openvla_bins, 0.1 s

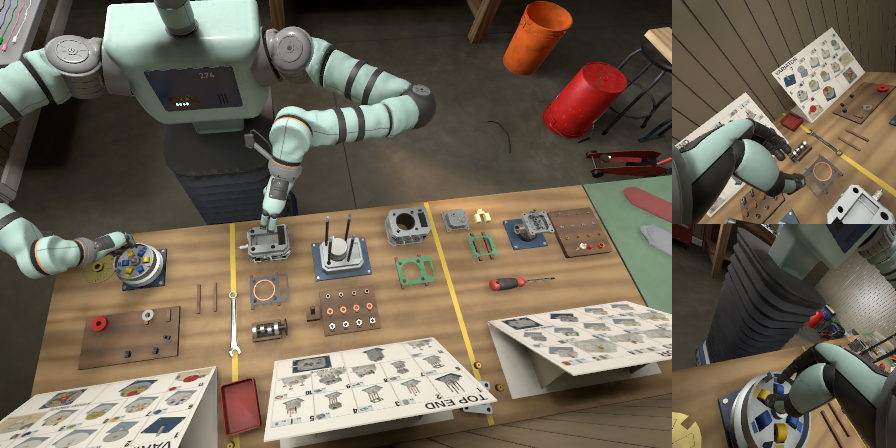R -546 65 907, -14 35 93, 78 -55 32, 9, tips 12 23 105, 13 55 105, 5 36 61. L -150 -16 767, -30 41 86, 3 -90 44, 30, tips 13 -18 105, 18 -61 105, 4 -60 105. Base. Camera 965, 5 -44 -89

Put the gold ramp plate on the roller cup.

128 126 124 128 128 128 28 128 128 128 128 128 128 128 128 128 128 128 128 128 128 128 94 128 128 128 128 128 128 128 128 128 128 128 128
